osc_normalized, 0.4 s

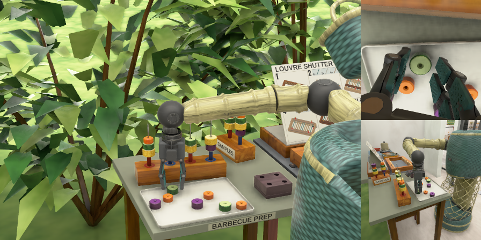R 701 250 44, 0 0 -100, -34 -94 0, 45. Camera -918 760 891, 89 -30 -35, -32 -95 -1

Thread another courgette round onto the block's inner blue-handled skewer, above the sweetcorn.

[-0.001, 0.005, -0.055, 0.000, 0.000, 0.000, 0.19]
